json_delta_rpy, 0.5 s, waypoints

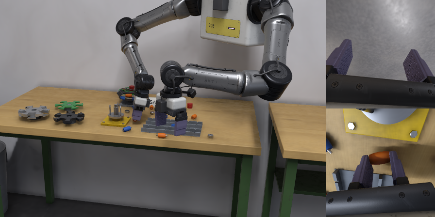R 346 -278 38, 19 -10 -98, -46 -89 0, 33. L 563 289 210, 0 0 -100, 0 100 0, 94. Base. Camera 1256 1223 645, -55 -78 -31, -82 57 2

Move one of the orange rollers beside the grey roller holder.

{"right": {"position": {"x": -52.6, "y": -15.6, "z": -7.0}, "rotation": {"roll": 0.0, "pitch": 0.1, "yaw": 0.0}, "grip": 0.23}, "left": {"position": {"x": 0.1, "y": -0.1, "z": 0.4}}, "base": {"forward": 0.1, "left": 0.0, "turn_left": 0.0}}
